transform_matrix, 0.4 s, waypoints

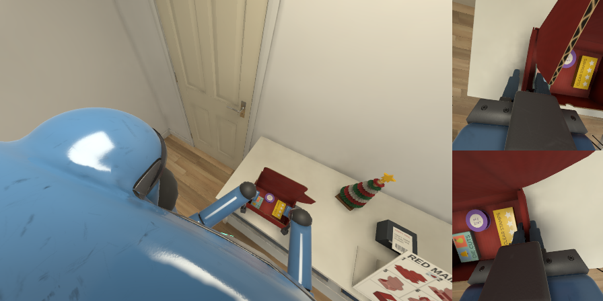R 467 -107 55, 38 2 -93, 7 -100 1, 13. L 421 124 91, 37 3 -93, 8 -100 0, 34. Base. Camera 89 44 912, 48 36 -80, 60 -80 0
right matrix: 0.923 0.075 0.378 0.467 0.073 -0.997 0.021 -0.107 0.379 0.009 -0.925 0.055; gripper: 0.013
left matrix: 0.925 0.080 0.372 0.421 0.074 -0.997 0.031 0.124 0.373 -0.001 -0.928 0.091; gripper: 0.034
base: 0.000 0.000 0.000

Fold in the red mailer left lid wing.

right matrix: 0.926 0.076 0.371 0.468 0.071 -0.997 0.029 -0.106 0.372 0.000 -0.928 0.053; gripper: 0.030
left matrix: 0.925 0.072 0.374 0.435 0.066 -0.997 0.028 0.127 0.375 -0.001 -0.927 0.057
base: 0.000 -0.001 0.000
